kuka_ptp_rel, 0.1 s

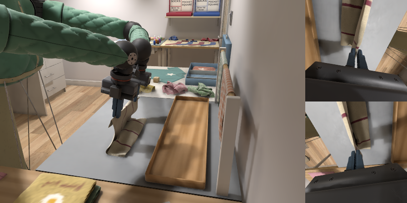R joints 100 58 -115 114 -84 77 -29, 660 -319 138, -18 2 -98, 97 -15 -18, 2. L joints 76 18 -88 98 -94 92 -18, 679 -116 118, -18 1 -98, -97 14 18, 8. Torso joints 716. Base. Camera 875 -1063 494, -11 92 -38, 99 12 -1

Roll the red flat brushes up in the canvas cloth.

R: PTP_REL {A1 -0.50, A2 -0.76, A3 0.30, A4 -1.78, A5 1.10, A6 0.42, A7 -1.38}
R: GRIP(0.0)
L: PTP_REL {A1 -0.08, A2 -0.42, A3 0.12, A4 -1.60, A5 0.76, A6 0.36, A7 -0.85}
L: GRIP(4.5)
